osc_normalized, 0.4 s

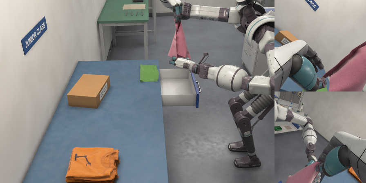R 632 110 1289, -15 16 -98, -37 91 20, 0, tips 20 50 154, 25 65 155, 7 60 154. L 635 188 1048, 20 -96 -17, -98 -18 -14, 26, tips 21 -35 153, 30 -81 154, 6 -81 154. Base. Camera 835 2038 1892, 4 -86 -51, -100 -2 -4

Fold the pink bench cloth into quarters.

[0.000, 0.000, 0.000, 0.000, 0.000, 0.000, 1.00, 0.000, 0.000, 0.000, 0.000, 0.000, 0.000, 0.000, 0.000, 0.000, 0.046, -0.102, -0.014, 0.000, 0.000, 0.000, 0.57, 0.000, 0.000, 0.000, 0.000, 0.000, 0.000, 0.000, 0.000, 0.000, 0.000, 0.000, 0.000]
